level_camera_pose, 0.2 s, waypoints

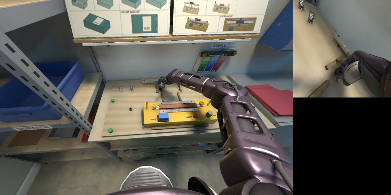R 106 506 533, 0 100 1, -41 -1 91, 11, tips 13 21 104, 13 53 105, 6 36 61, -9 34 54, -18 33 49. Base. Camera 543, 0 75 66, 100 0 0
R526626383500600501459499591011t500500500i500500500m500500500r500500500l500500500 B500500500

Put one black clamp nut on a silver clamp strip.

R526627383500600501459499591000t501511497i501491498m500500497r500500499l501500498
